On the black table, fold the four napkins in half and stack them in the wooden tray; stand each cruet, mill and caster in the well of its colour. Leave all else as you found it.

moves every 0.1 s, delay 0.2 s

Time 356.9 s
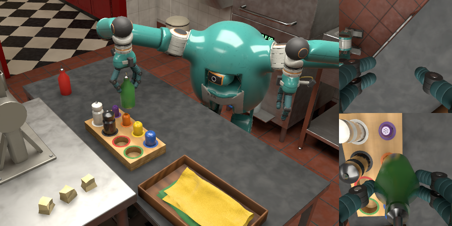C536 R462677542500600500574500567048t500468645i512532646m488533646e437647607 L601682513500600500486500401049t500534645i512467646m488467646e669642541

R513499474e514491478
R511499475e514493479
R508499474e515496477
R506501471
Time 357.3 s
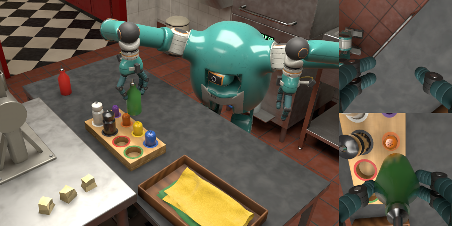C536 R468677531500600500574500567048t500468645i512532646m488533646e443643597 L601682513500600500486500401049t500534645i512467646m488467646e669642541

R503500468
R501501466
R499502466
R498502467
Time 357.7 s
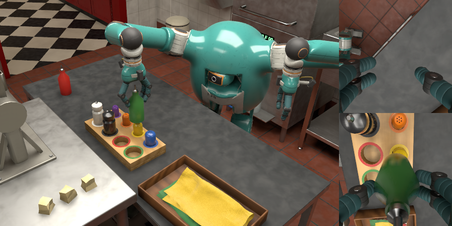C536 R471677519501600500574499567048t500468645i512532646m488533646e450643587 L601682513500600500486500401049t500534645i512467646m488467646e669642541

R497503469
R497505472
R497509478
R497514484
